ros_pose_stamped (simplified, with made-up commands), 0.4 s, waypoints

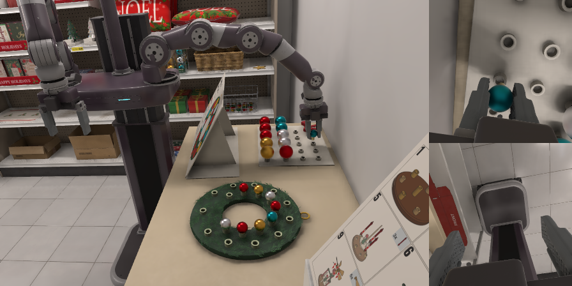R 348 -28 262, 0 0 -100, 0 -100 0, 94. L 22 744 57, 0 7 -100, -1 -100 -7, 28. Base. Camera 1136 501 616, -88 -12 -46, -9 99 -8
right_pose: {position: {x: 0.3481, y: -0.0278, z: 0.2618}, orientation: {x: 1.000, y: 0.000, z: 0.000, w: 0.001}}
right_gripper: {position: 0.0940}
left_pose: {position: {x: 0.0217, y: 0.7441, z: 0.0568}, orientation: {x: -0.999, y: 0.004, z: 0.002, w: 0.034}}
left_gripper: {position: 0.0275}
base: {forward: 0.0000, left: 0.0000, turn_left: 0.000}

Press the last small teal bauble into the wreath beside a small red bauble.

right_pose: {position: {x: 0.3483, y: -0.0282, z: 0.2618}, orientation: {x: 1.000, y: 0.000, z: 0.000, w: 0.000}}
left_pose: {position: {x: 0.0759, y: 0.6987, z: 0.1068}, orientation: {x: -0.996, y: 0.079, z: 0.001, w: 0.033}}
left_gripper: {position: 0.0004}
base: {forward: 0.0000, left: 0.0002, turn_left: -0.001}
